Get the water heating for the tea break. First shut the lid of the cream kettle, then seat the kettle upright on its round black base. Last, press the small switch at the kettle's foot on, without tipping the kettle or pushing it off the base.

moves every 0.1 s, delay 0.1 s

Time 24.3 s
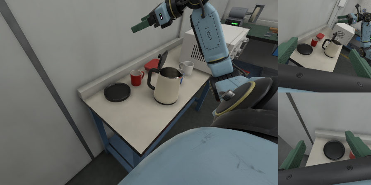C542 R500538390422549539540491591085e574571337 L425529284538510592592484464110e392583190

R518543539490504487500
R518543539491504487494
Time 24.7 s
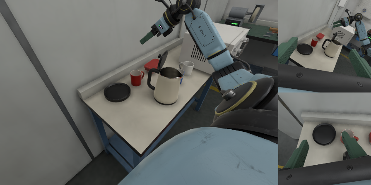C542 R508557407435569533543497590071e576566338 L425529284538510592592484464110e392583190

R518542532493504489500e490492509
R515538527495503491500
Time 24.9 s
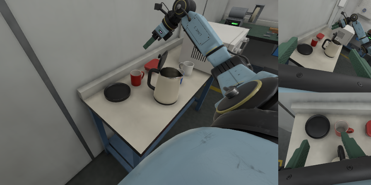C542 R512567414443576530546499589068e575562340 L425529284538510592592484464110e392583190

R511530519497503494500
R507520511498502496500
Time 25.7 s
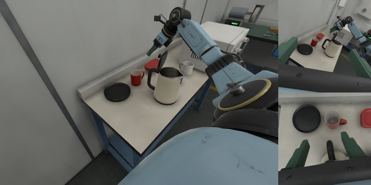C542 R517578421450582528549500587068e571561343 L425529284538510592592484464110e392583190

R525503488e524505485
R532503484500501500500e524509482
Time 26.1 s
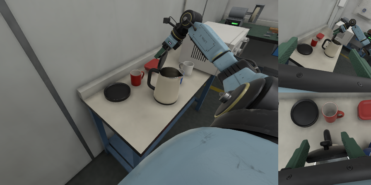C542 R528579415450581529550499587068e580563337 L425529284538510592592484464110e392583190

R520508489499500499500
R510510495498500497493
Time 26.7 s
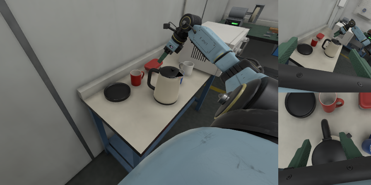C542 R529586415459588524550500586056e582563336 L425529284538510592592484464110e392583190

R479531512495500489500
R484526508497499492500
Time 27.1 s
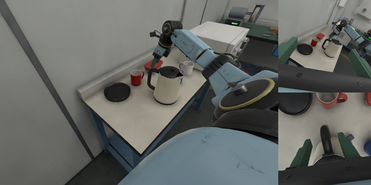C542 R522598419471594517550500587056e569562343 L425529284538511592592484464110e392583190

R500502500500501500497
R500500501500500500497
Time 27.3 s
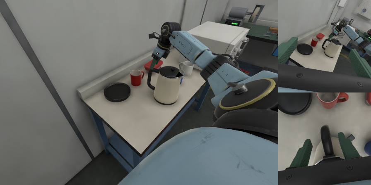C542 R521599419471594517550500587056e568563344 L425529284538510592592484464110e392583190

R499500500500500500500
hold
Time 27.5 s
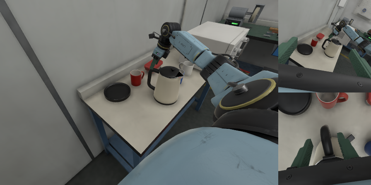C542 R521599419471594517550500587053e568562344 L425529284538510592592484464110e392583190

hold
hold
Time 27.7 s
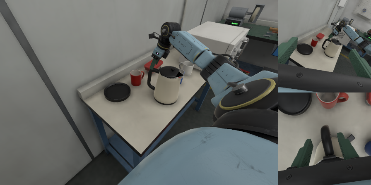C542 R521599419471594517550500586053e568563344 L425529284538510592592484464110e392583190

hold
R499505501
R497512502
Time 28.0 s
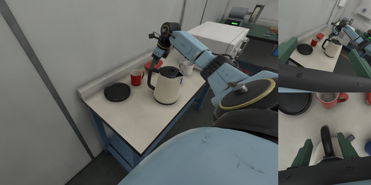C542 R521599419471594517550500586053e568563344 L425529284538510592592484464110e392583190

R495519504
R493524505500499500500
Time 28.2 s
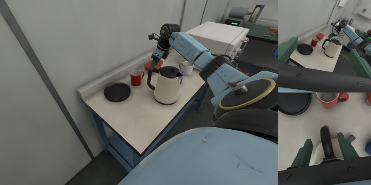C542 R521602419471594517550500586053e567563344 L425529284538510592592484464110e392583190

R493524504
R494521504
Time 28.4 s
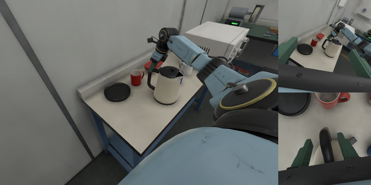C542 R519607421471594517550500587053e564565344 L425529284538510592592484464110e392583190

R496515503500500500500
R497509501
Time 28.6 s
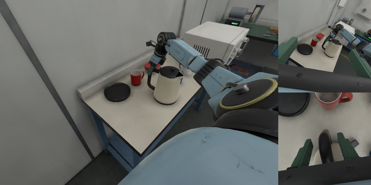C542 R518611421471594517549500587053e562567344 L425529284538510592592484464110e392583190

hold
R500501500
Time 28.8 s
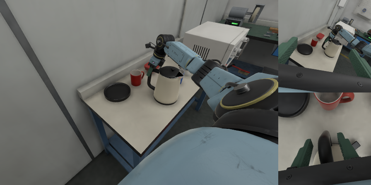C542 R518613422471594516550500587053e561567344 L425529284538510592592484464110e392583190

R500501500500500500460
R500500500500500500460
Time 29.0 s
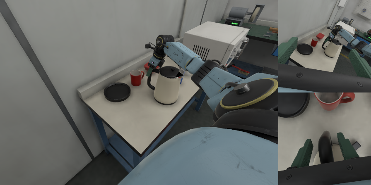C542 R517614422471594516550500587053e561567344 L425529284538510592592484464110e392583190

R500500500500500500460
R500500500500500500467
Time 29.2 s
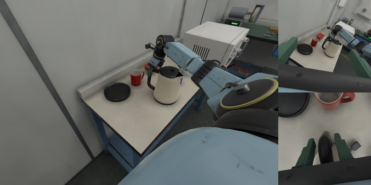C542 R517614422471594516550500587041e561567344 L425529284538510592592484464110e392583190

hold
hold
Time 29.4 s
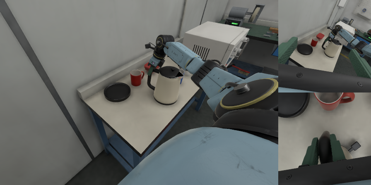C542 R517614422471594516550500587024e561567344 L425529284538510592592484464110e392583190

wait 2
R499500497500497500500
R497500493500493500500
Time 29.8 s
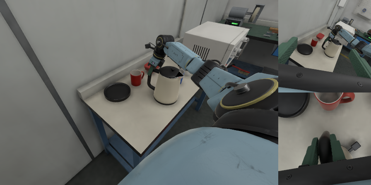C542 R517614422471594516549500587024e561567344 L425529284538510592592484464110e392583190

R494500485500485500500
R492500477500477500500e507504496
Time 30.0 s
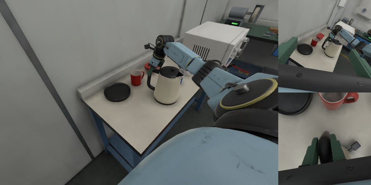C542 R516614420470594514543500590024e562567344 L425529284538510592592484464110e392583190

R493500470500471501500e510505495
R496501465499466501500
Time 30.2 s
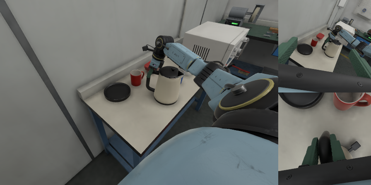C542 R514614414468594509524499597024e563568343 L425529284538510592592484464110e392583190

R501501462499464500500
R505501462499464500500
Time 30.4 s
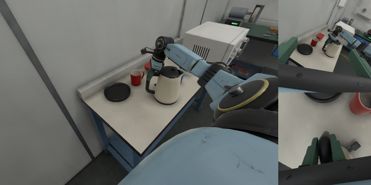C542 R514614406467594500498499600024e566569342 L425529284538510592592484464110e392583190

R508501467499469500500
R509501474499475500500
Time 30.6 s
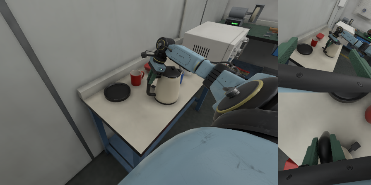C542 R515614398468594492471499596024e570568340 L425529284538510592592484464110e392583190

R508501482499483500500
R506501490499490500540
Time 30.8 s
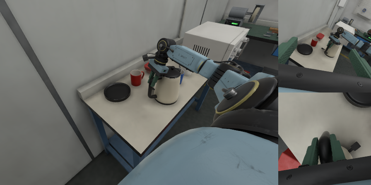C542 R516614393470594486455499589024e574567339 L425529284538510592592484464110e392583190

R503501496499495500540
R501500499499499500537
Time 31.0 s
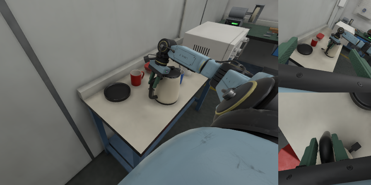C542 R518614391471594484450499586038e575566339 L425529284538510592592484464110e392583190

hold
hold
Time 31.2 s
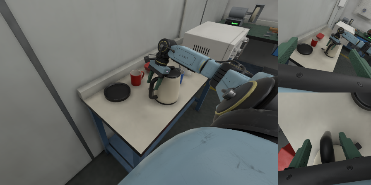C542 R518614391471594483450500586066e575566339 L425529284538510592592484464110e392583190

hold
R500499501
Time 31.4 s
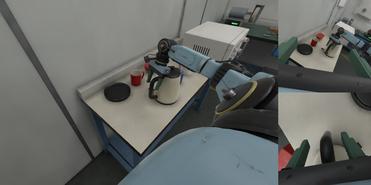C542 R518614391471594483450500586067e575566339 L425529284538510592592484464110e392583190

R501495501
R503488501
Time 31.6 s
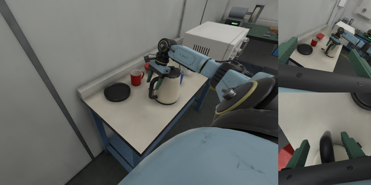C542 R518614391471594483450500587067e575566339 L425529284538510592592484464110e392583190

R505476501501501500500e506492500
R507468500503503501500
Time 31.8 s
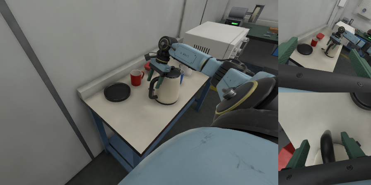C542 R518610392471594484450500587067e575565339 L425529284538510592592484464110e392583190

R508473496505507502500e523485492
R507479491507510503500e527494485
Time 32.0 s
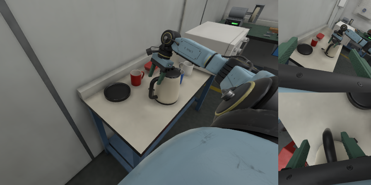C542 R520603391470594488453496588067e578562338 L425529284538510592592484464110e392583190

R505487488508513505500e525511477
R506494486510515506500e522527469
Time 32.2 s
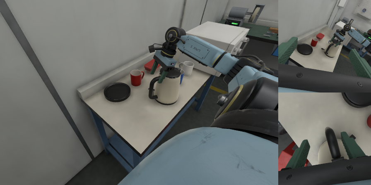C542 R521600390468594493458492590067e584560335 L425529284538510592592484464110e392583190

R507500486511516507500
R507505485513519509500
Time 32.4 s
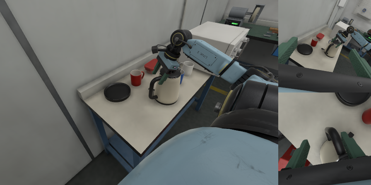C542 R522598386462592508472481594067e589566329 L425529284538510592592484464110e392583190

R507510483514521511500
R506514484514521513500
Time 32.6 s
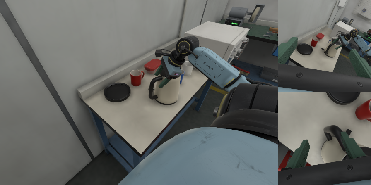C542 R523599383459589519483472595067e592575319 L425529284538510592592484464110e392583190

R504517487514521514500e495546437
R501520492514520515500e485544436
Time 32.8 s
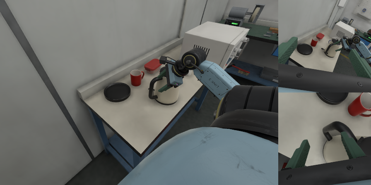C542 R525603379454580539506459591067e593585306 L425529284538510592592484464110e392583190

R498522496514519517500
R495523503513517517500
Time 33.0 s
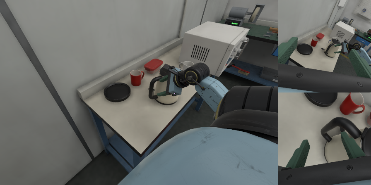C542 R526607378453569554525451584067e590595292 L425529284538510592592484464110e392583190

R492523509512515516500
R491518510509511512500
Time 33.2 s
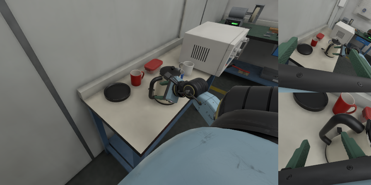C542 R525612379452557567542448575067e584602280 L425529284538510592592484464110e392583190

R493513508506507508500
R496506505503503504500
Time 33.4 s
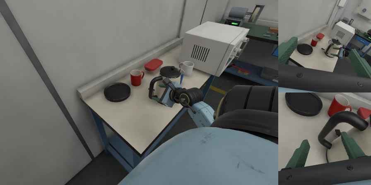C542 R524616381453549574551447568067e577607273 L425529284538511592592484464110e392583190

R498503502
hold
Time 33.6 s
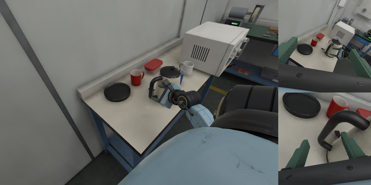C542 R523617382453547575554447566067e574608272 L425529284538510592592484464110e392583190

R500500500500500500500
R500500500
R498503506500501500500
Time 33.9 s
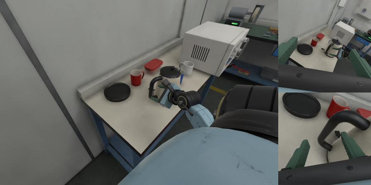C542 R523617382453547575553447566067e574608272 L425529284538510592592484464110e392583190

R494507514
R490511521500501500500
